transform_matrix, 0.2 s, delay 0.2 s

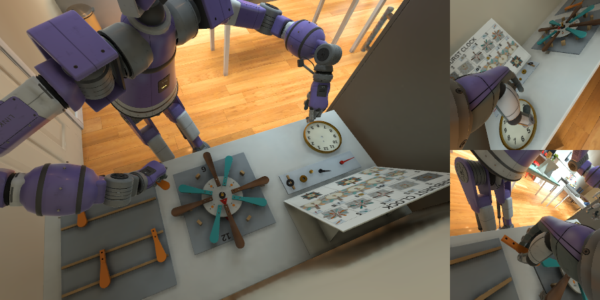R 204 -236 61, 0 0 -100, -20 98 0, 15, tips 15 31 125, 24 60 126, 6 62 126, -10 42 56. L 476 317 119, 0 1 -100, -59 81 0, 21, tips 17 -21 107, 17 -72 108, 6 -43 74, -10 -40 66. Base. Camera 545 -303 785, -28 38 -88, 77 63 3
right matrix: -0.980 -0.201 -0.002 0.204 -0.201 0.980 -0.005 -0.236 0.003 -0.004 -1.000 0.061; gripper: 0.015; thumb: 0.015 0.031 0.125; index: 0.024 0.060 0.126; middle: 0.006 0.062 0.126; ring: -0.010 0.042 0.056
left matrix: -0.811 -0.585 0.000 0.476 -0.585 0.811 0.005 0.317 -0.003 0.004 -1.000 0.119; gripper: 0.021; thumb: 0.017 -0.021 0.107; index: 0.017 -0.072 0.108; middle: 0.006 -0.043 0.074; ring: -0.010 -0.040 0.066
base: 0.000 0.000 0.000

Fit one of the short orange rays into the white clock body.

right matrix: -0.762 -0.648 0.003 0.272 -0.648 0.762 0.001 -0.150 -0.003 -0.001 -1.000 0.061; gripper: 0.000; thumb: 0.016 0.044 0.121; index: 0.023 0.054 0.124; middle: 0.006 0.055 0.123
left matrix: -0.811 -0.585 0.001 0.476 -0.585 0.811 0.004 0.317 -0.003 0.003 -1.000 0.119; gripper: 0.022; middle: 0.006 -0.043 0.073
